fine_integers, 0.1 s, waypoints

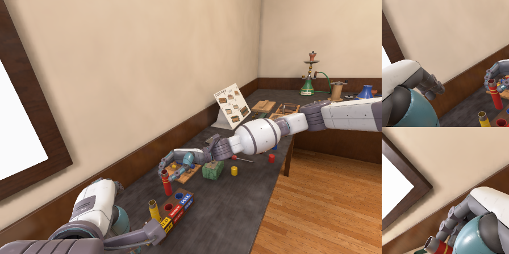R 757 -3 176, -7 97 -21, 99 9 11, 21, tips 21 36 153, 34 77 155, 9 78 154. L 647 228 265, 27 -37 -89, -86 32 -40, 119, tips 22 14 152, 30 -130 154, 6 -130 154. Base. Camera 327 346 592, 59 -70 -40, -79 -61 -10
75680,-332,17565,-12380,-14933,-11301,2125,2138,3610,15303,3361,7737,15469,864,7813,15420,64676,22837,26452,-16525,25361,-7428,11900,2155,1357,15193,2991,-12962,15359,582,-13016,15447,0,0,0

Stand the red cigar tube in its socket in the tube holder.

74710,1032,17237,-12973,-13114,-11854,722,2247,4735,15051,3267,7075,15290,832,7287,15237,64677,22779,26525,-16525,25353,-7421,11900,2155,1356,15194,2991,-12962,15359,582,-13015,15447,40,1,5
